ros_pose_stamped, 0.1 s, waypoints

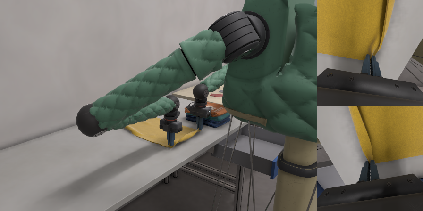R 486 -255 832, -2 0 -100, 100 0 -2, 4. L 490 8 825, -2 -1 -100, -100 0 2, 4. Base. Camera -353 1113 1473, 61 -73 -31, -77 -64 0
right_pose: {position: {x: 0.4860, y: -0.2546, z: 0.8323}, orientation: {x: -0.706, y: -0.708, z: 0.006, w: 0.006}}
right_gripper: {position: 0.0041}
left_pose: {position: {x: 0.4902, y: 0.0080, z: 0.8251}, orientation: {x: 0.707, y: -0.707, z: -0.005, w: 0.010}}
left_gripper: {position: 0.0041}
base: {forward: 0.0000, left: 0.0000, turn_left: 0.000}

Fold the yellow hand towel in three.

right_pose: {position: {x: 0.5089, y: -0.2541, z: 0.8636}, orientation: {x: -0.707, y: -0.707, z: 0.005, w: -0.005}}
right_gripper: {position: 0.0033}
left_pose: {position: {x: 0.5071, y: 0.0076, z: 0.8597}, orientation: {x: 0.706, y: -0.708, z: -0.002, w: 0.004}}
left_gripper: {position: 0.0032}
